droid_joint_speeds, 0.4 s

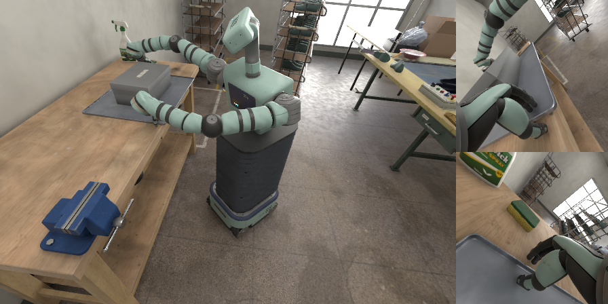R joints 94 104 -118 48 -121 105 -102, 269 -806 897, -4 -2 -100, -87 -50 4, 32, tips 12 16 105, 18 60 105, 3 61 105. L joints 100 1 -54 46 132 -90 -33, 479 -221 896, -5 -9 -99, 49 87 -10, 33, tips 13 -16 105, 18 -61 105, 3 -61 105. Torso joints 150. Camera 770 634 1490, -50 -55 -67, -78 62 7

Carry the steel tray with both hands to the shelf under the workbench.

[-0.03, -0.02, 0.00, -0.02, 0.04, -0.02, 0.00, 0.76, 0.000, 0.015, 0.000, 0.000, -0.015, 0.000, 0.000, -0.014, 0.000, 0.00, -0.01, 0.00, -0.01, 0.00, 0.00, -0.01, 0.75, 0.000, -0.011, 0.000, 0.000, 0.013, 0.000, 0.000, 0.015, 0.000, 0.000]
